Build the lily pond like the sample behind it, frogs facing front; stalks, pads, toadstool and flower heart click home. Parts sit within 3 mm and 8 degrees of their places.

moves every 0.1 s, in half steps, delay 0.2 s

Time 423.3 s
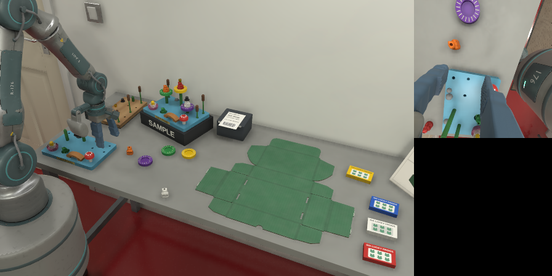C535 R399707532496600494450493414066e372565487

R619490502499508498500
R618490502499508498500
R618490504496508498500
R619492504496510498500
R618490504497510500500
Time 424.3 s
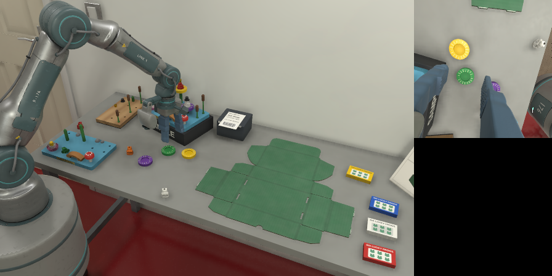C535 R459704534493599492437489423066e402579493

R533540501
R521530500
R510514499502500499500
hold
hold
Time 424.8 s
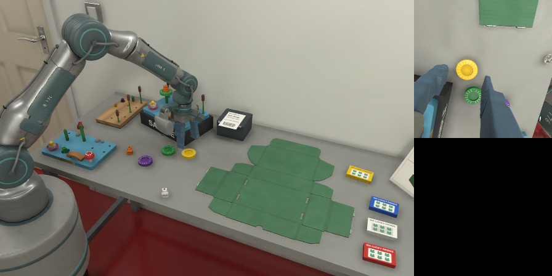C535 R471712534492599491435488425066e413588496

hold
hold
hold
R496498501
hold
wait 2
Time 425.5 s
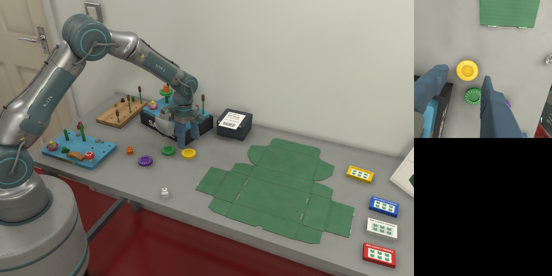C535 R471712534492599492435489425066e413589496

R498514501
R501534504
R502552506
R502556506
R500546503
R498530501
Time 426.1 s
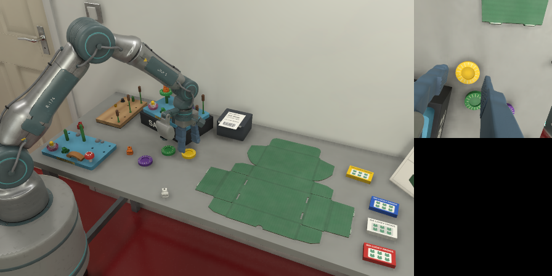C535 R471718535492599491435489425066e416592498

R498512501
R501502502
hold
hold
hold
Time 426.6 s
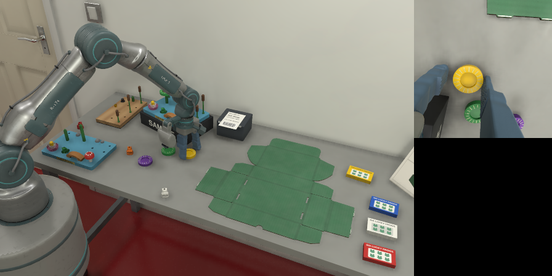C535 R472726536492599492435489425066e419597501

R496498498500500500460
R497498500500500500460
R497498500500500500460
hold
R497496500500500500490
R497496500500500500490
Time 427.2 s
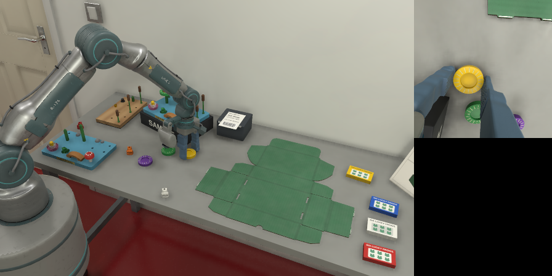C535 R472726536492599492435489425055e419597501

R497490500500500500490
R497478497
R497464497
R499452498
R497458500
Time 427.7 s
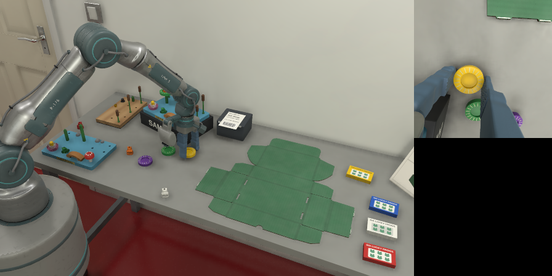C535 R472723536492599491435488425054e418596500

R497476500
hold
hold
hold
R490480501
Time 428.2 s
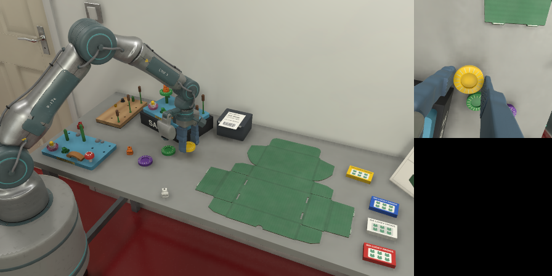C535 R472717536492599491435488425054e416592499

R483462502502502499500
R474440504
R467432505500502500500
R454442508500504500500
R440464511499504501500
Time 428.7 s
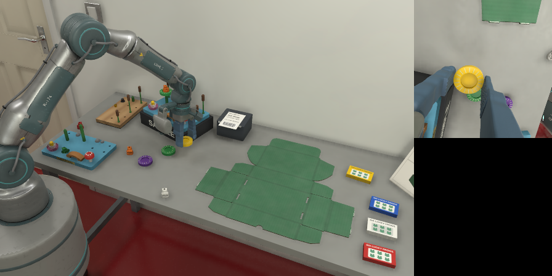C535 R468709537493599492434489425054e412588497

R417478516500506500500
R397484518500506500500
R383484522500508500500
R382484522499508501500
R385484523500508503500
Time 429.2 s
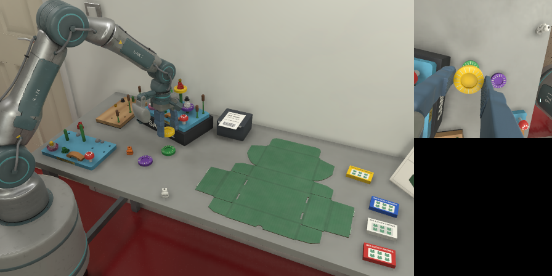C535 R449702541493599492431490429054e400579495

R386484522501508501500
R385484522501508501500
R383484523501508501500
R385484523500508503500
R384484523500508503500
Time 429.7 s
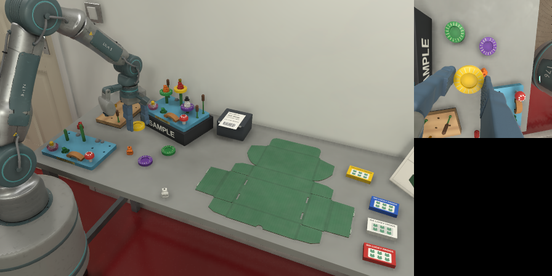C535 R420698547493599492426490434054e384571494

R384484522502508501500
R383484522502508501500
R384484523500508503500
R386484523500508503500
R390486522500508503500
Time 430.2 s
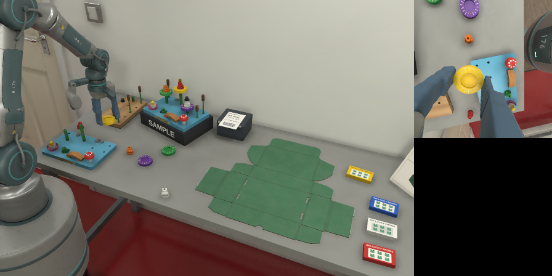C535 R388694553493599493421490440054e368566491

R396488520502506501500
R420496516500504503500
R446508511500504503500
R473520508
R486524503
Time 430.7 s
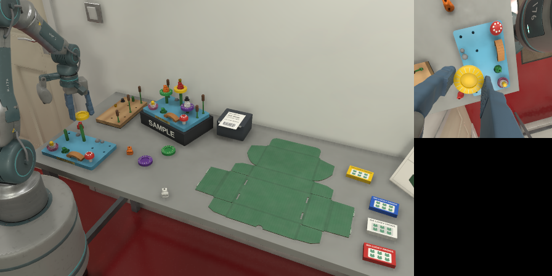C535 R367693557492599493418490444054e360565490

R496516499500500500500
hold
hold
hold
hold
hold
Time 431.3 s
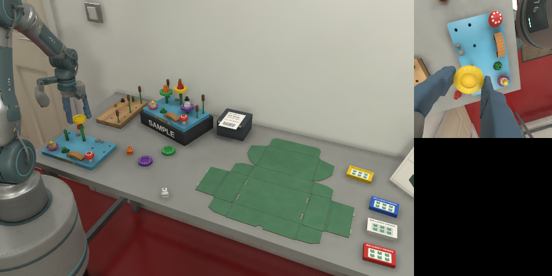C535 R364697558492599493417489445054e360567494

R503498495
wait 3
R498510499
R498522499
R498522499
R500514500
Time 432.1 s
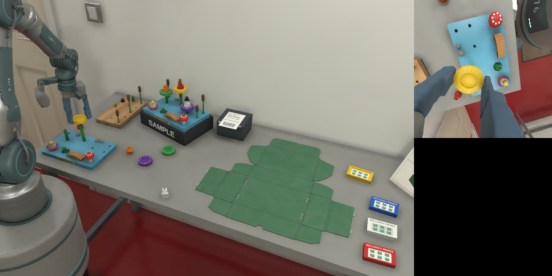C535 R364699558492599493417489445054e360567496

R499508497
R499508497
R499506497
R501506498
hold
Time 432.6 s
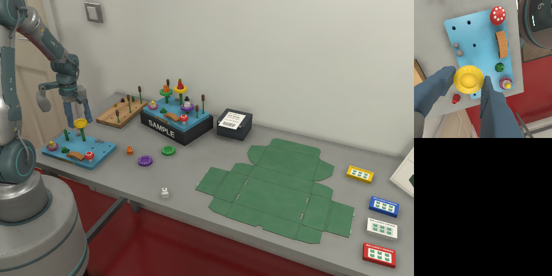C535 R364702558492599493417489445054e360568498

hold
R499512497
R499518497
R499524497
R499530497
hold
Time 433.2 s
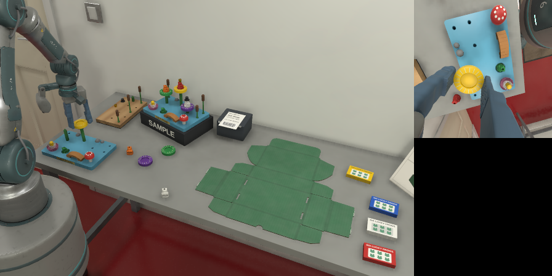C535 R364703558493600494417491445054e360568498

R499524497
R499508497
R499492497
R499490497
hold
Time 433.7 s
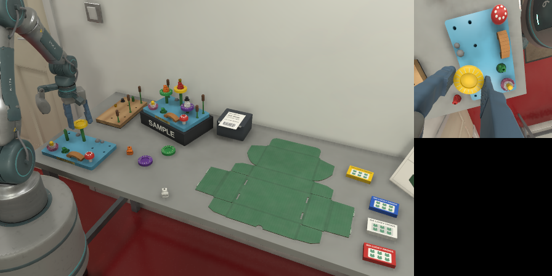C535 R364703558494600495417492445054e360568498

hold
R499498497
R499504497499500502512
R499506497
hold
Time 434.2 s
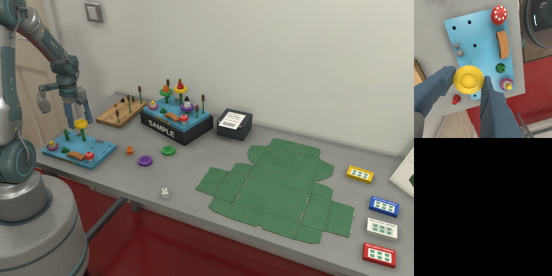C535 R364703558493600494417490445054e360568498

hold
hold
R501496496
R501492496
R499478497
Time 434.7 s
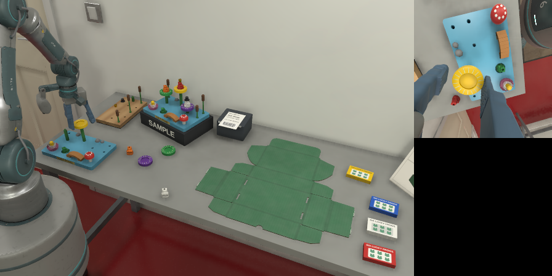C535 R364704558492599493417490445066e360569499

R501464498
R507460504500502500500
R518468517501504498460
R540482541502508497460
R559494563503514495460
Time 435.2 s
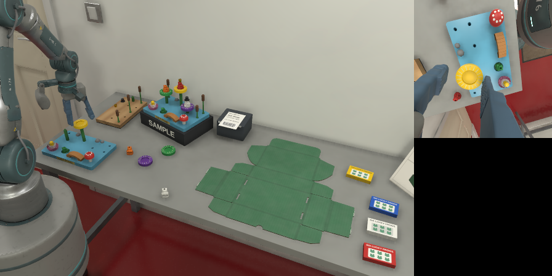C535 R364698558492599493417490445066e360567495

R576500579503516495472
R579502582503518495500
R582502584506518494500
R580502581506518492500
R571500575505516494500
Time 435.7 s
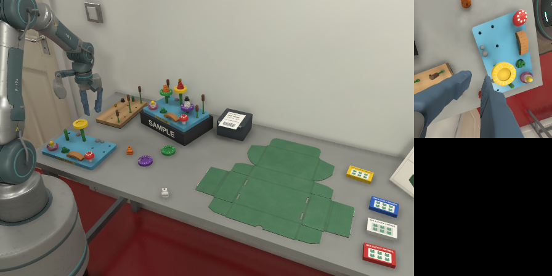C535 R379697575495600495411493455024e366572505

R560500563502514494500
R544500546502510494500
R529498530504506495500
R514498514
R505496504
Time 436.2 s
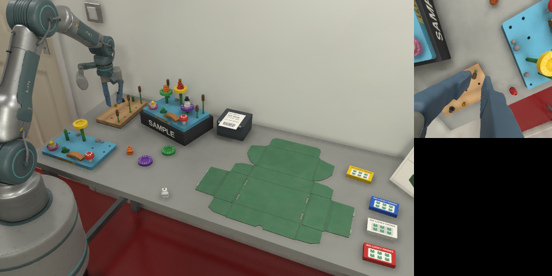C535 R396698592499600498406498467024e373581516

hold
R499496497500500500500
R499498497
hold
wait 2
R498518499
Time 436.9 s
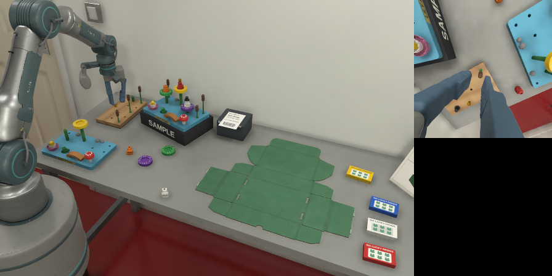C535 R398698594500600499405500468024e373582517

R497540501
R496560501
R497562501
R498552499
R501536498
R501516498
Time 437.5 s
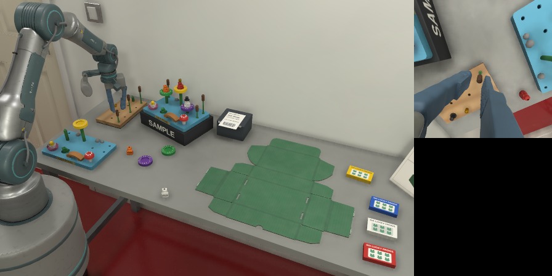C535 R397710595500600499405500468024e375588523

R503504499
hold
R503498499500500500476
hold
hold
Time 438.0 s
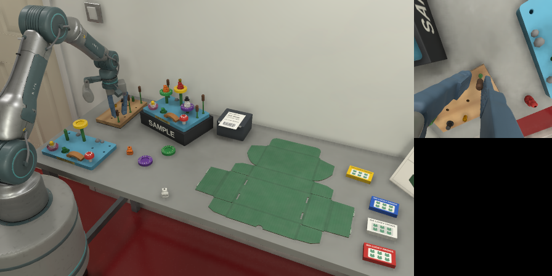C535 R397714595500600499405500468024e375589524

hold
hold
hold
R501490498
R499476496
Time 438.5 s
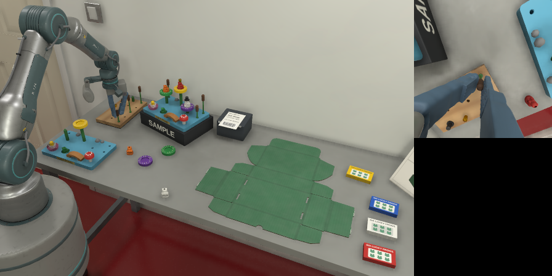C535 R397714595500600499405500468011e375589524

R499460496
R499448497
R501456498
R501474498
hold
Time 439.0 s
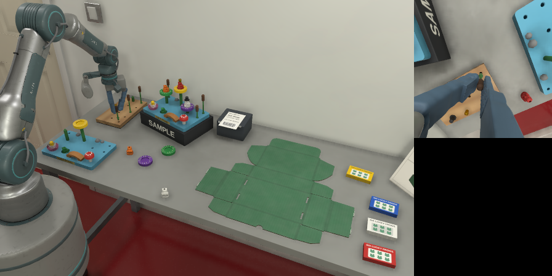C535 R397707595500600499405500468010e374586521

hold
hold
R498498482
R496496463
R494496437
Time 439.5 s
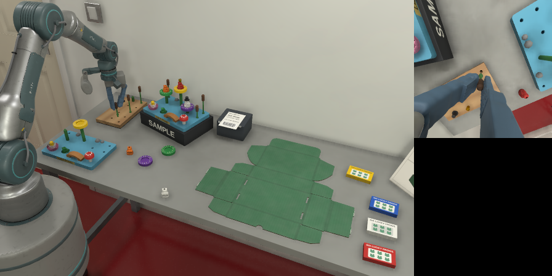C535 R398704595500600499405500468010e374585520

R492494419
R489496401499500502500
R489494390
R487494384
R487494384
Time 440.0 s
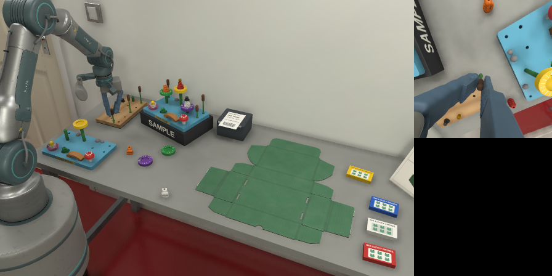C535 R396704579500600500405500468010e373577510

R488496386497502501500
R489498395
R490504416497500501500
R494512441
R496520469
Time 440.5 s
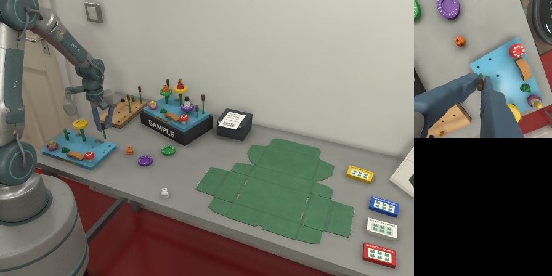C535 R393703551499600499405499469010e369567492

R498524487
R499516496
hold
R499498497500500500500
hold
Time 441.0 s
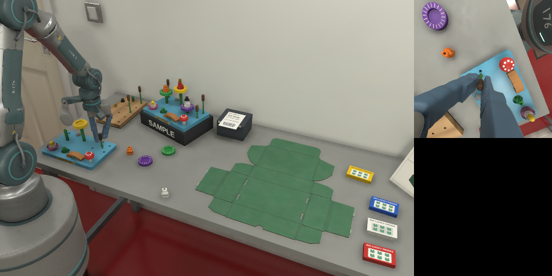C535 R392708543498600498405498468010e370567491

hold
R503506497
R506516496
R505518497
R501514498
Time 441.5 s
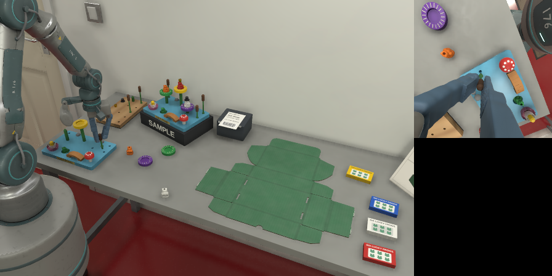C535 R392709543498600498405498468010e370567492

R499512497
R499512497
hold
R499502497
hold
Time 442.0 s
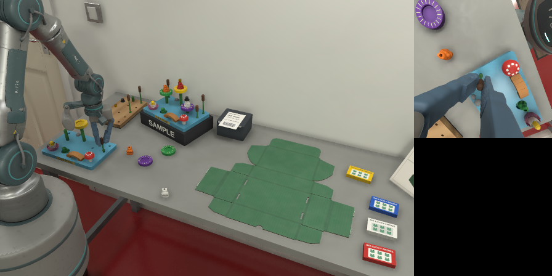C535 R392713542498600498405498468010e372569495

hold
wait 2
R501502498
R501504498500500500511
hold
R498500499
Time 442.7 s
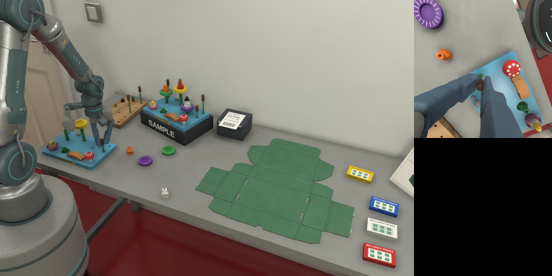C535 R392714542498600498405498468010e372569496

hold
hold
R499496497
R497494497
R497480497
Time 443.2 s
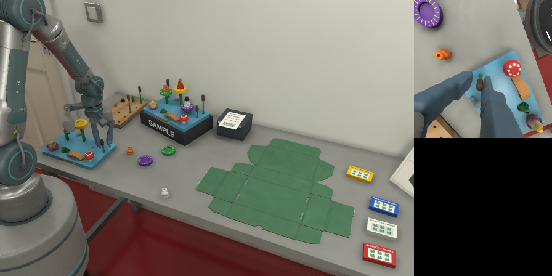C535 R392714543498600498405498468022e372569496

R501466498
R504454499500502500500
R511452499500504500500
R529464501499512502500
R549480505499520502540
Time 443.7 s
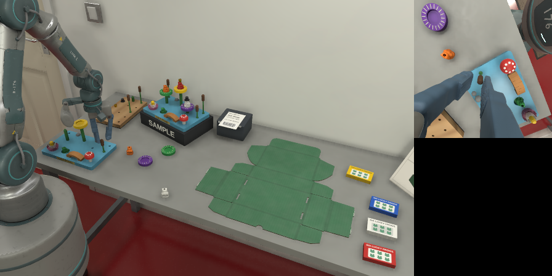C535 R393708542498600498405498469022e371567492

R574498510499528504540
R588508512499534504540
R598514511499538504523
R597514513500538502500
R597514512502538502500
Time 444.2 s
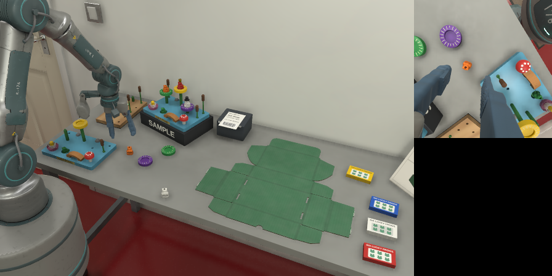C535 R409706545495600498401495490064e377568492

R596514513502538502500
R597514513502538502500
R595514513500538502500
R586512510500534502500
R574510510502530501500
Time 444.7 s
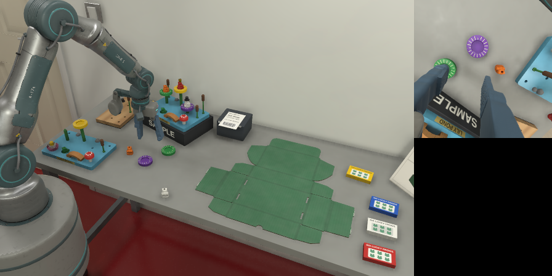C535 R434710549491600501403491524066e392576498

R554506509503522501500
R536504505502516499500
R518500501
R504498500
hold
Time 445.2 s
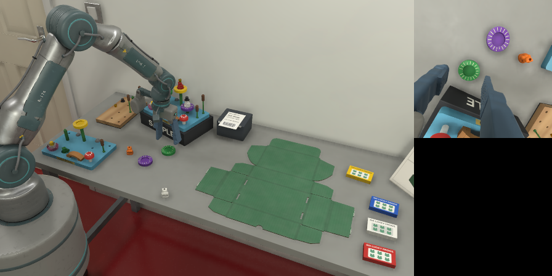C535 R450713551490599504411489544066e403584500

hold
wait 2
R496498500
R494498501
hold
hold
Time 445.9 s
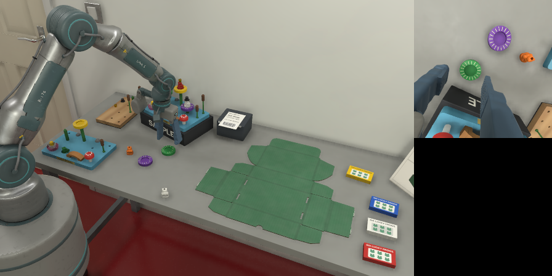C535 R450713551490599504411489544066e403584500

hold
R498514496
R498534496
R497550495
R498552496
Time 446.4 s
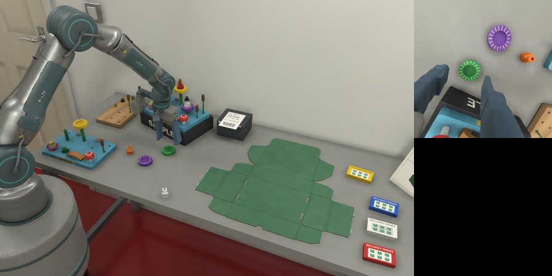C535 R449715551490599504411489544066e404584500

R498542496
R496530497
R499512498
R501502497
hold
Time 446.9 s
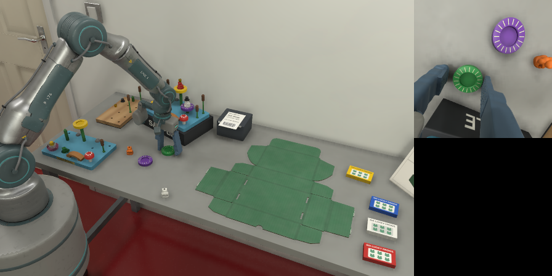C535 R449726550490599504411489544066e408589504

hold
R497498499500500500460
R497498499500500500460
R497498499500500500460
R497498499500500500460
R497498499500500500490
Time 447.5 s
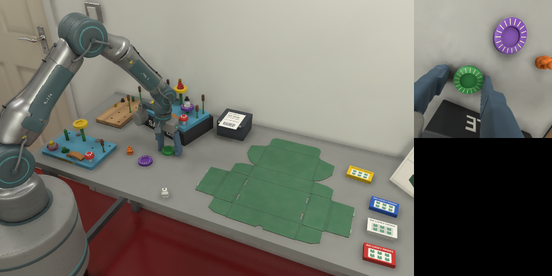C535 R450726550490599504411489544054e409590504

R497496499500500500490
R497494499500500500490
R498484501
R497472499
R497458499
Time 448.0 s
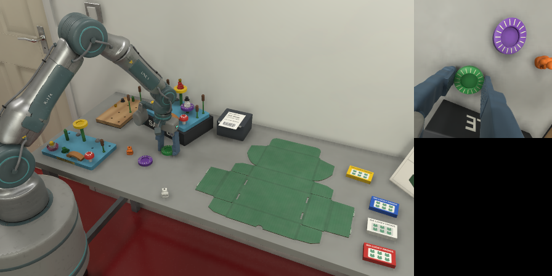C535 R450725550490599504411489544053e409590504

R497454499
R497466499
hold
hold
R500498500
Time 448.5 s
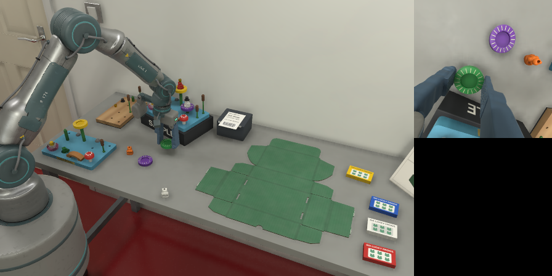C535 R450717550490599504411489544053e405586501

R496496500
R482492500500494500500
R465488502500486500500
R444480502499476498500
R428476505499468498500
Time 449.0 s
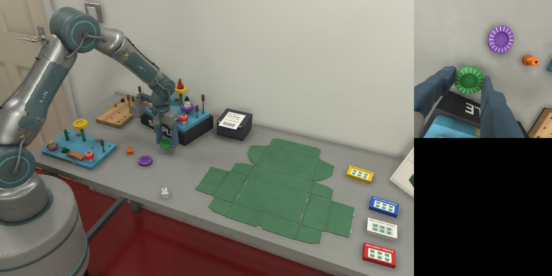C535 R448717550490599504410489542053e405585501

R417472506500464500500
R412474507501462502500
R411472505500462502500
R412472505500462500500
R412472505500462500500
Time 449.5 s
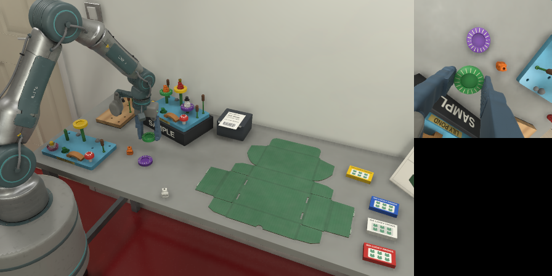C535 R429711552490599501401490513053e394578500

R412472505500460502500
R412472507498460502500
R413472507498462500500
R411472506500462500500
R412472505501462502500
